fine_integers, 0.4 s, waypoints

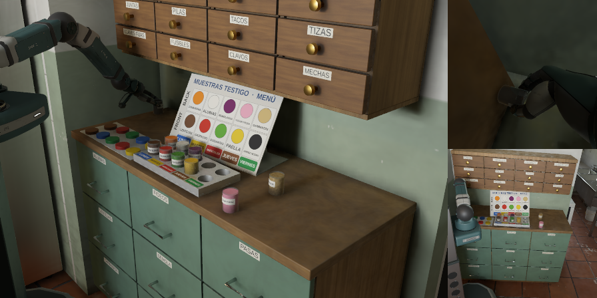R 237 765 897, 65 45 -62, -57 82 0, 38, tips 15 22 124, 21 75 125, 4 76 125. Base. Camera 1117 -1047 1500, -28 88 -38, 95 30 0
23741,76526,89729,-6782,21505,3301,3834,1489,2174,12387,2106,7456,12510,371,7561,12466,0,0,0

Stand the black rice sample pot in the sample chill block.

24736,74416,93586,-6503,21563,3270,2257,1900,5825,11084,2004,4959,11809,455,6258,12164,-2,0,3
